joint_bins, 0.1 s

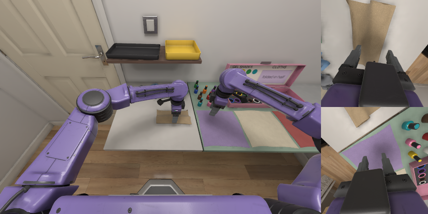R joints 99 63 85 105 -49 -112 8, 496 -291 122, 0 0 -100, 94 -34 0, 41. L joints 97 -2 75 68 -49 -95 4, 510 -84 56, 0 0 -100, -100 4 0, 76. Torso joints 658. Base. Head 0 50. Camera 127 0 589, 64 0 -77, 0 -100 0

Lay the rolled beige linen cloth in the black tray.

128 128 128 128 128 128 128 111 126 128 127 128 125 131 127 206 128 128 128 128 128 128
